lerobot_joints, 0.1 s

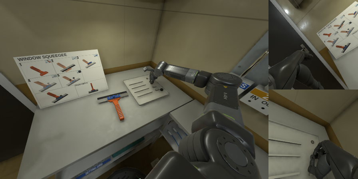R joints 105 82 -108 89 60 -55 58, 500 -588 832, 1 0 -100, 78 -63 0, 7, tips 18 31 107, 18 62 108, 6 43 65, -10 41 58, -21 41 52. L joints 44 65 -30 130 29 -62 52, 529 270 961, 53 -4 -85, -85 7 -53, 96, tips 15 12 123, 21 -106 124, 4 -106 125, -13 -107 122, -28 -104 102. Torso joints 208. Base. Head -39 36. Camera 124 -56 1300, 55 -50 -67, -62 -78 8
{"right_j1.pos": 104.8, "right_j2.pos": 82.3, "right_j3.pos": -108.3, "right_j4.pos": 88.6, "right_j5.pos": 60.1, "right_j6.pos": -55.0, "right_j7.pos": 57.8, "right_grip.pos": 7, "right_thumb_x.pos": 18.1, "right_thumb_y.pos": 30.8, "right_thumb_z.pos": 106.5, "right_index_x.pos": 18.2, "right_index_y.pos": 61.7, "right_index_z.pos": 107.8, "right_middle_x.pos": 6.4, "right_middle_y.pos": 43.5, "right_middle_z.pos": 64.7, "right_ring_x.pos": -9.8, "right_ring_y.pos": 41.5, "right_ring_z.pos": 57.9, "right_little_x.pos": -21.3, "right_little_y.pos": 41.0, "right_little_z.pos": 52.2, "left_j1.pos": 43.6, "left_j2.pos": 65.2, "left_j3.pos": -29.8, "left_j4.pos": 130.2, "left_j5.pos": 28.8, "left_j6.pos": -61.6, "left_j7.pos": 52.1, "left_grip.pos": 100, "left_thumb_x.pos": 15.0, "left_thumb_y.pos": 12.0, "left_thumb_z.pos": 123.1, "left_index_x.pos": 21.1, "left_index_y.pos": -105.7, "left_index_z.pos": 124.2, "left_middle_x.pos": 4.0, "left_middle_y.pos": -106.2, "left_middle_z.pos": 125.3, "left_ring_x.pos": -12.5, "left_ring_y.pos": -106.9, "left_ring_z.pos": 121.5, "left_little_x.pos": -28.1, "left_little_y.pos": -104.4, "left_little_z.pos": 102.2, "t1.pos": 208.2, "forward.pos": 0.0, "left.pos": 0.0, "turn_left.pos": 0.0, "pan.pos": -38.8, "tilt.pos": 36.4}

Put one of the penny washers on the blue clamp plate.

{"right_j1.pos": 105.1, "right_j2.pos": 82.3, "right_j3.pos": -108.0, "right_j4.pos": 88.9, "right_j5.pos": 60.1, "right_j6.pos": -55.6, "right_j7.pos": 57.7, "right_grip.pos": 0, "right_thumb_x.pos": 18.1, "right_thumb_y.pos": 33.1, "right_thumb_z.pos": 104.9, "right_index_x.pos": 19.0, "right_index_y.pos": 56.3, "right_index_z.pos": 105.5, "right_middle_x.pos": 6.3, "right_middle_y.pos": 43.5, "right_middle_z.pos": 64.6, "right_ring_x.pos": -9.9, "right_ring_y.pos": 41.6, "right_ring_z.pos": 57.8, "right_little_x.pos": -20.9, "right_little_y.pos": 41.0, "right_little_z.pos": 52.0, "left_j1.pos": 43.6, "left_j2.pos": 65.2, "left_j3.pos": -29.8, "left_j4.pos": 130.2, "left_j5.pos": 28.8, "left_j6.pos": -61.6, "left_j7.pos": 52.1, "left_grip.pos": 100, "left_thumb_x.pos": 15.0, "left_thumb_y.pos": 11.9, "left_thumb_z.pos": 123.1, "left_index_x.pos": 21.1, "left_index_y.pos": -105.6, "left_index_z.pos": 124.2, "left_middle_x.pos": 4.0, "left_middle_y.pos": -106.2, "left_middle_z.pos": 125.3, "left_ring_x.pos": -12.6, "left_ring_y.pos": -106.9, "left_ring_z.pos": 121.5, "left_little_x.pos": -28.2, "left_little_y.pos": -104.4, "left_little_z.pos": 102.2, "t1.pos": 208.3, "forward.pos": 0.0, "left.pos": 0.0, "turn_left.pos": 0.0, "pan.pos": -38.7, "tilt.pos": 36.4}
